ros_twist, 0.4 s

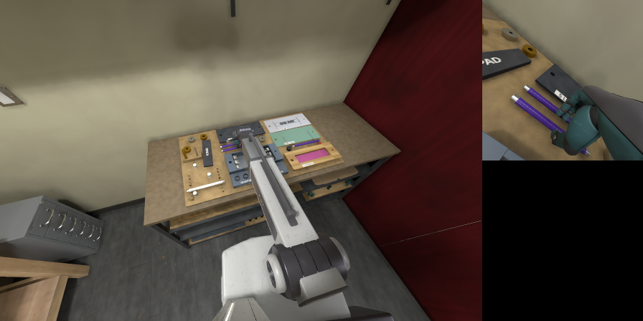R 749 127 877, 0 0 -100, 98 20 0, 25, tips 15 28 122, 24 68 123, 7 68 123, -9 31 79, -18 32 70. Base. Camera 28 165 1658, 60 -6 -80, -9 -100 0

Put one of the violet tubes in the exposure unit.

twist: {linear: {x: 0.001, y: -0.001, z: -0.003}, angular: {x: 0.00, y: 0.00, z: 0.00}}
gripper: {position: 0.025}
thumb: {thumb_x: 0.000, thumb_y: 0.000, thumb_z: 0.000}
index: {index_x: 0.000, index_y: 0.000, index_z: 0.000}
middle: {middle_x: 0.000, middle_y: 0.000, middle_z: 0.000}
ring: {ring_x: 0.000, ring_y: 0.000, ring_z: 0.000}
little: {little_x: 0.000, little_y: 0.000, little_z: 0.000}
cmd_vel: {linear: {x: 0.000, y: 0.000}, angular: {z: 0.000}}
